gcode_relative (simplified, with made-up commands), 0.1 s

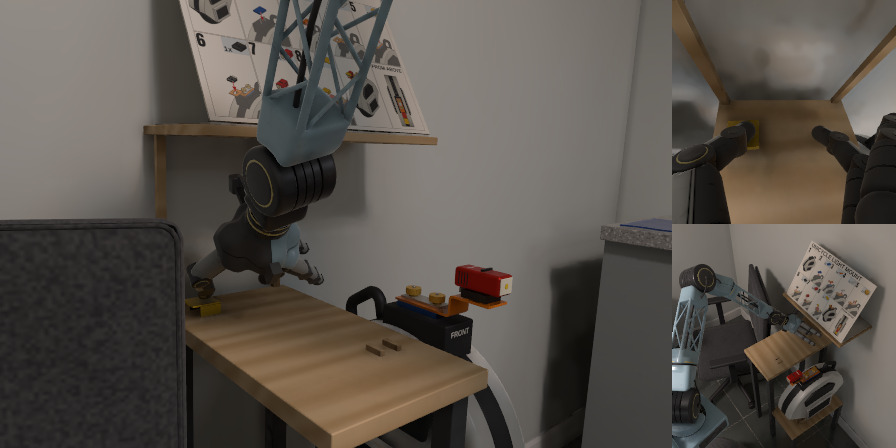R 896 29 845, 68 -34 -65, -36 -93 10, 75, tips 0 -50 176, 30 122 159, 0 48 178, -30 124 157. Base. Camera 307 559 1059, 60 -79 -15, -79 -61 3

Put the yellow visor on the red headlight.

G91 G1 X-12.5 Y0.9 Z-0.1 A0.0 B0.0 C0.0 S74.5
